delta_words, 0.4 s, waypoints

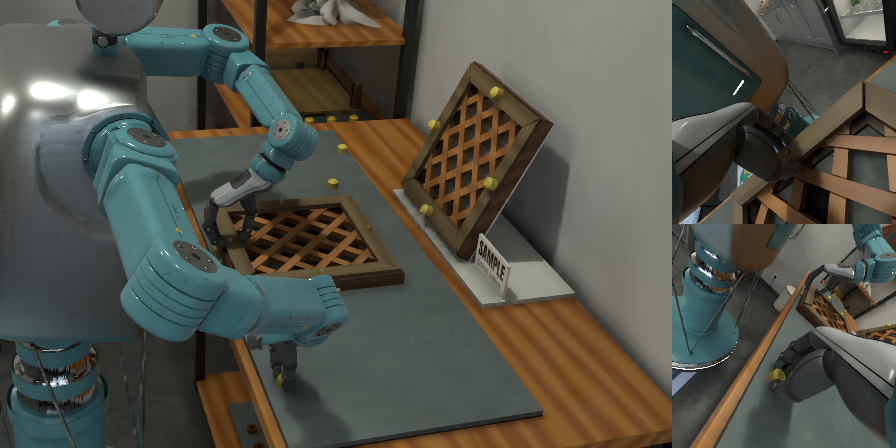R -6 936 1214, 0 100 0, -23 0 97, 14, tips 15 33 124, 24 62 125, 6 62 125. L -123 914 1588, 1 100 -3, 94 0 33, 26, tips 14 -25 124, 21 -66 126, 4 -67 125. Base. Camera 965, 4 48 88, 100 -8 0

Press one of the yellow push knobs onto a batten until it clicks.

R right 0 close 14t501512497i499494498m501495498 L down 4 near 1 ccw 1 close 15t502486497i500509498m500504499 B500500500
